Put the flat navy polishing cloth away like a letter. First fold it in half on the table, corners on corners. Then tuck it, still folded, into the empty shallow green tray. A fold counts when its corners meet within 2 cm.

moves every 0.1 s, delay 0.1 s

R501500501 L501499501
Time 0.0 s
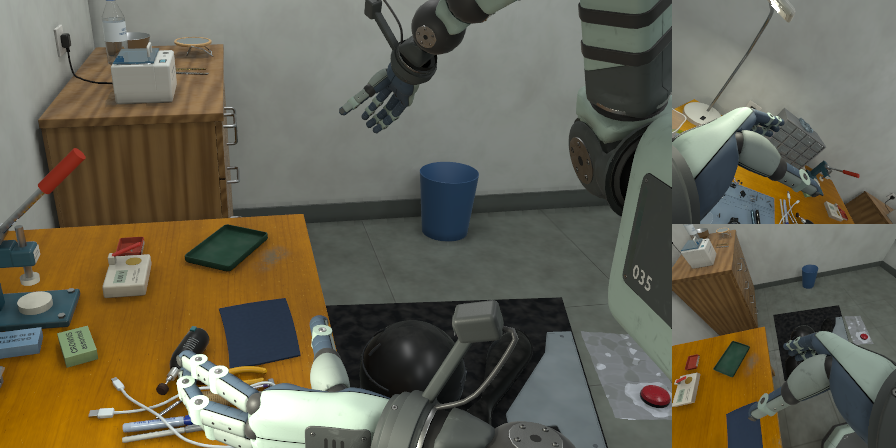C526 R509578502426567505540538583081t513490603i518589604m503589605r489590602e566502425 L484573351456497590590497544080t513510603i518411604m503411605r489410602e567537283

Rm500499500
Ri498500500m500484499r500491501
Ri496500500m500463488r500464495
Ri496500500m501452468r502446473
Ri497500500m502463463r502455456
Rm502483472r502478459
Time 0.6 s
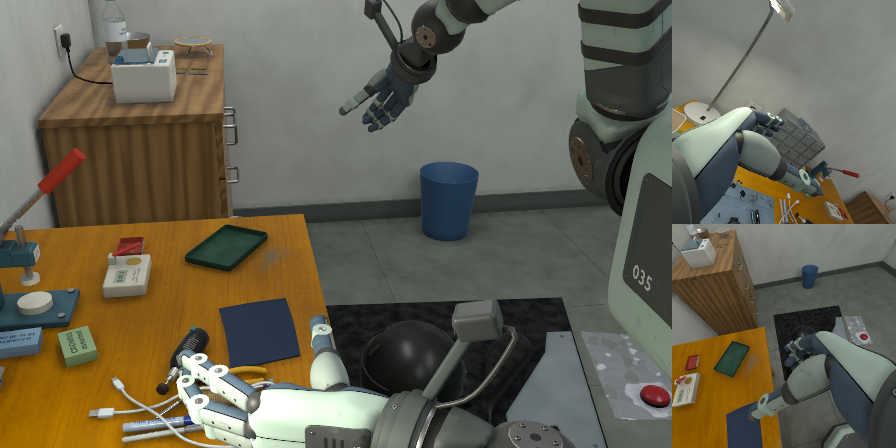C526 R509578502426567505540538583069t513490603i514589604m504554594r489555597e566502425 L484573351456497590590497544080t513510603i518411604m503411605r489410602e567537283

Rr501496477
Rm500498494
Rm500500496r500500497
R500501499500499499500t500503501i500497501
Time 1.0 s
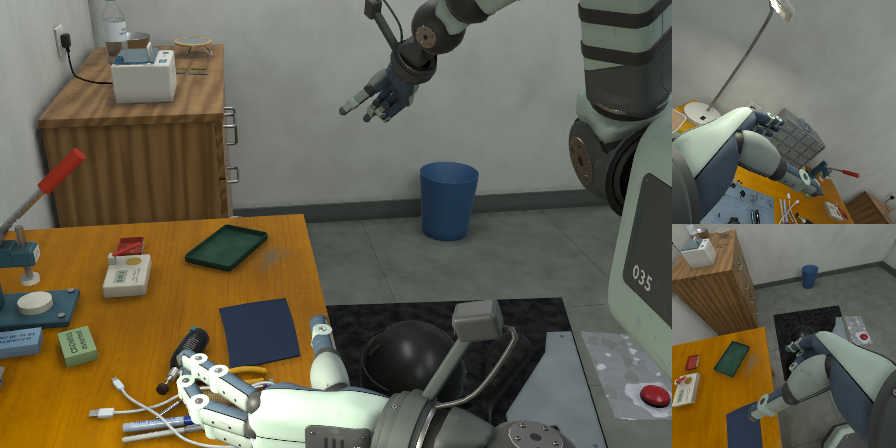C526 R509578502426567505540538583061t513489603i513589604m505537566r492533557e566502425 L484573351456497590590497544080t513510603i518411604m503411605r489410602e567537283

R498505498501498498500t500507501i500493501
R493511496504496496500t500510501i500490501m500500499
R487519493506494493500t500511500i500490500e482506499
R482526490508491490500t500511500i500490500e477509499
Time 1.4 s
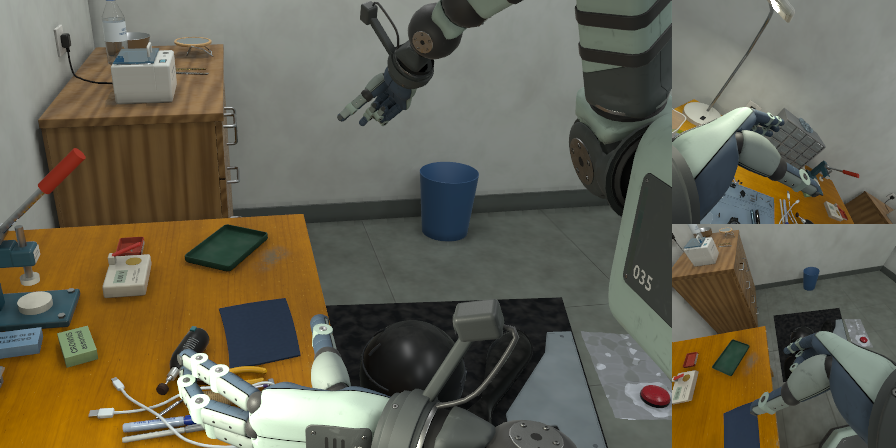C526 R507580501428570504539535585051t513496605i513582605m505537563r491533555e564503424 L485573351456497590590497544080t513510603i518411604m503411605r489410602e567537283

R480530488510489489500t500511500i500490500e472513496
R480531487510489489500t500506500i500494500e472514497
R479531487510489489500t500505500i500494500e473514501
R479531487510489488500t500503500e473515504
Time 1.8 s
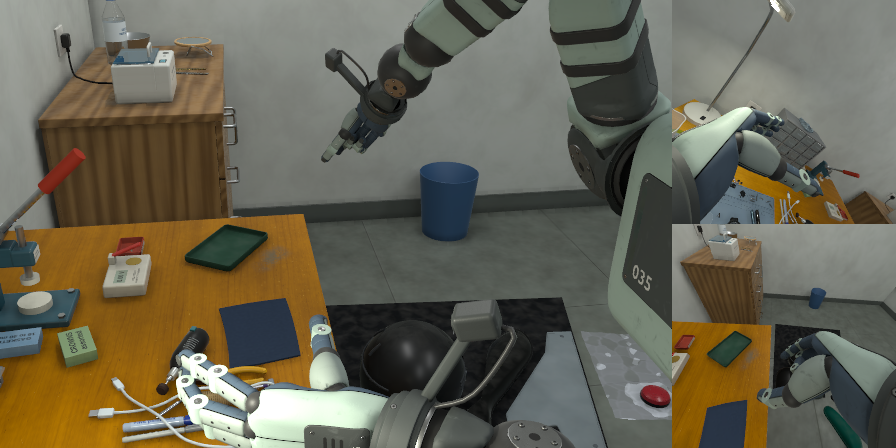C526 R499593496440580504529517594033t513508604i513570605m505537562r491533555e553508423 L484573351456497590590497544080t513510603i518411604m503411605r489410602e567537283

R479531487510489488500t500503500e473516504
R480531487510490488500t500504500i500495500e473518505
R480531487510490489500t501516498i501483497m500500498r500501498e473520505
R480531487510489489500t500501500i500499500m500499500r500501500e473522505
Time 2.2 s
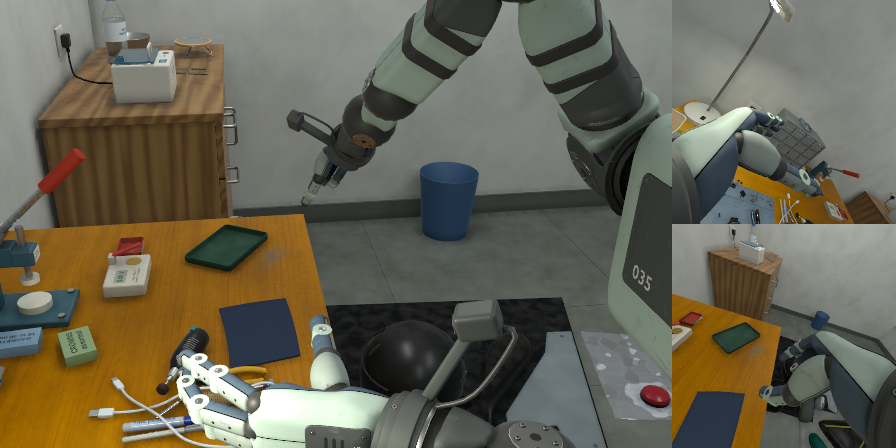C526 R490607491454589508515498599028t513511604i513566605m505537562r491533555e542515425 L484573351456497590590497544080t513510603i518411604m503411605r489410602e567537283

R480531487510489489500i499504500m500500501r500500501e473526501
R480532487509490488500m500500501e473530499
R479533487508490488500e475531499
R480534488505491488500e477533498
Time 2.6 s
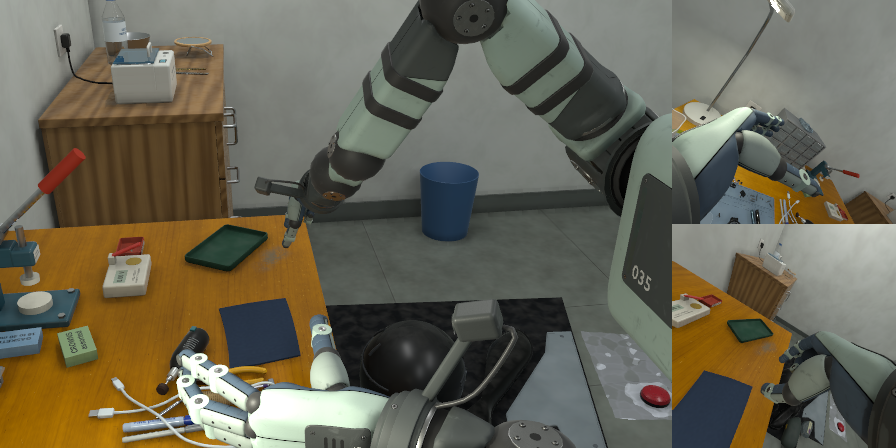C526 R481620485469594515497483599024t513514604i513565605m505536563r491534556e530525426 L484573351456497590590497544080t513510603i518411604m503411605r489410602e567537283

R481536488502493488500e480534498
R483535490500495488500
R485533492499497489500
R489525494498498491500
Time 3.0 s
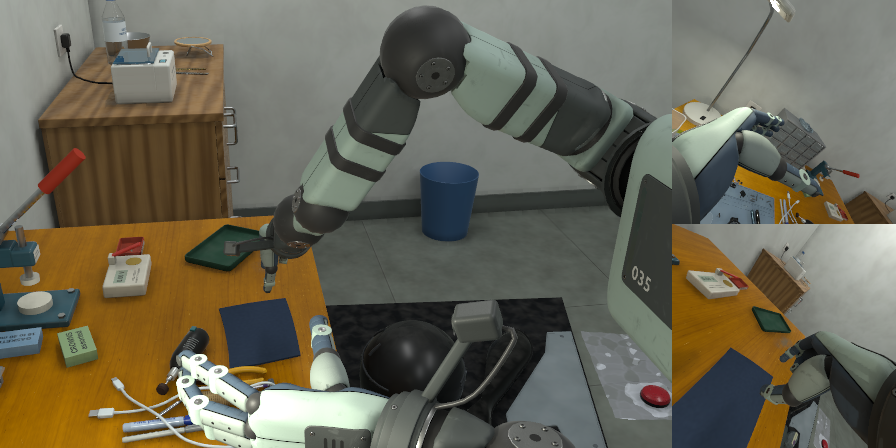C526 R473636480485597517483481597026t513513604i512566605m505537562r491534556e522539426 L484573351456497590590497544080t513510603i518411604m503411605r489410602e567537283

R493516496498499494500
R497508498499499498500
hold
hold
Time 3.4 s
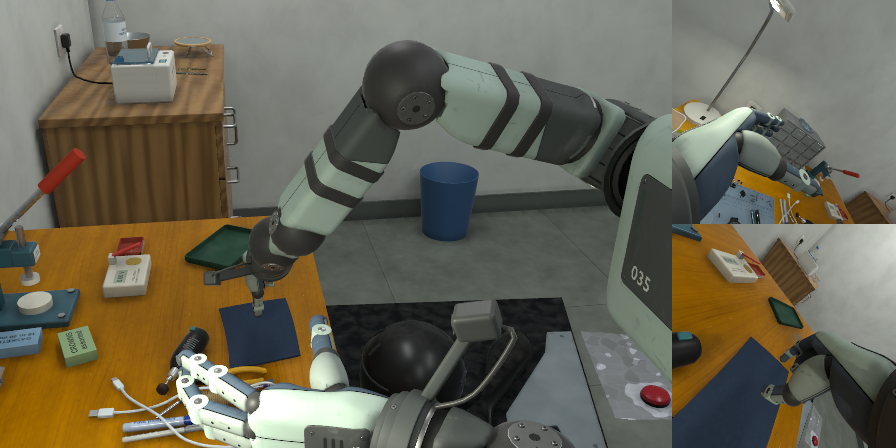C526 R470644478494599515479484597026t513513604i512566605m505537562r491534556e518546427 L484573351456497590590497544080t513510603i518411604m503411605r489410602e568537283

R501499500500500500500
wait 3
R501499501
R501499502
hold
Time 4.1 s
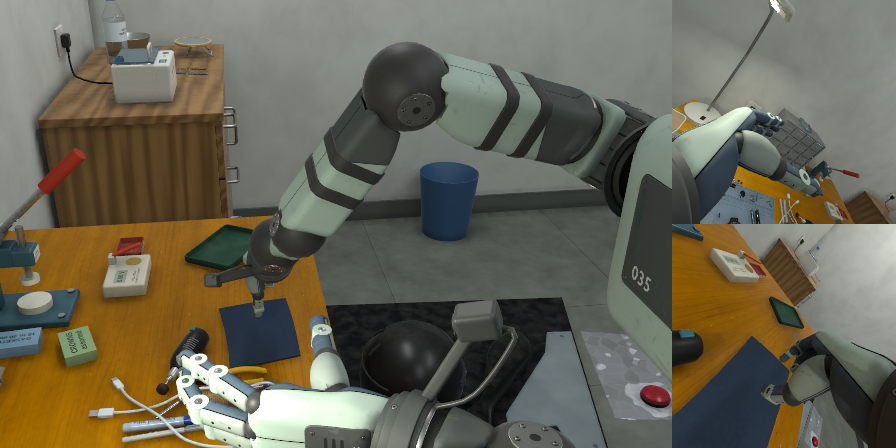C526 R470644478494599515479484597026t513513604i512566605m505537562r491534556e518546427 L484573351456497590590497544080t513510603i518411604m503411605r489410602e568537283

R501499501
hold
hold
R502503499497500499500
R502507497495500498500
